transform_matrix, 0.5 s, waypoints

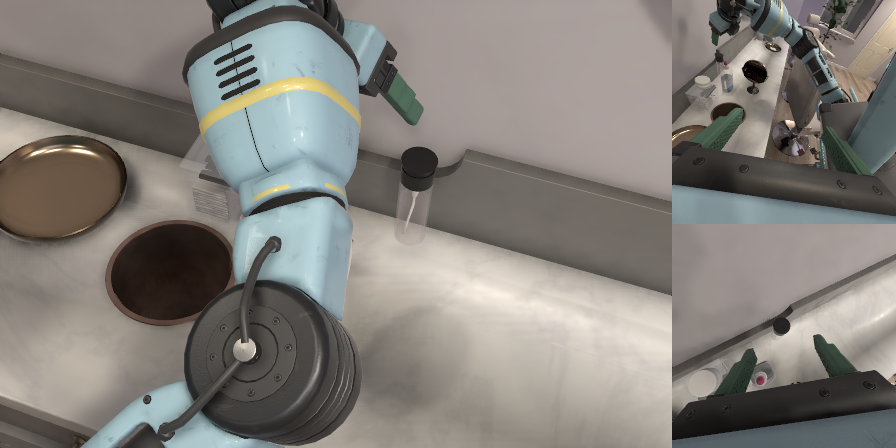R 661 -396 252, 40 -38 -83, -30 -91 28, 80. L 366 60 376, -4 -90 -44, -99 -1 10, 110. Camera 66 -558 808, 60 20 -77, 34 -94 2
right matrix: 0.868 -0.299 0.395 0.661 -0.140 -0.913 -0.383 -0.396 0.476 0.277 -0.835 0.252; gripper: 0.080
left matrix: 0.096 -0.995 -0.036 0.366 -0.441 -0.010 -0.897 0.060 0.892 0.102 -0.440 0.376; gripper: 0.110

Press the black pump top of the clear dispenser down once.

done
